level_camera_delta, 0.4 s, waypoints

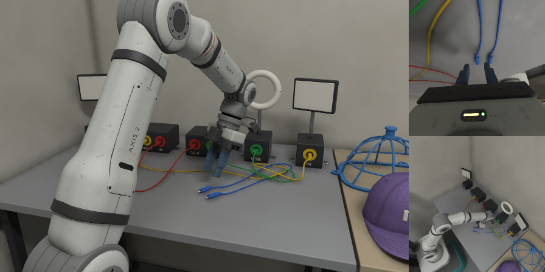R 15 359 772, -34 91 -23, 56 0 -83, 34. Base. Camera 417, -1 32 95, 100 2 0

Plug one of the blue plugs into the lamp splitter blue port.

R482540488500497499500 B500500500
